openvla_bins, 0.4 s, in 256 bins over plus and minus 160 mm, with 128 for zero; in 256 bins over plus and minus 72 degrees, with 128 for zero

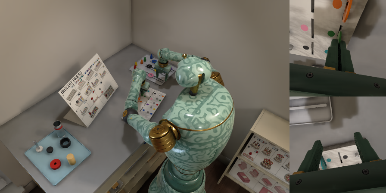R 124 -138 1655, -2 68 73, 87 37 -32, 60. L -15 -32 1607, 10 50 86, -88 -35 31, 2. Base. Camera 1215, 2 -68 -73

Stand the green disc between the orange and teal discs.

128 128 128 128 128 128 139 129 131 130 128 128 128 0 128 128 128
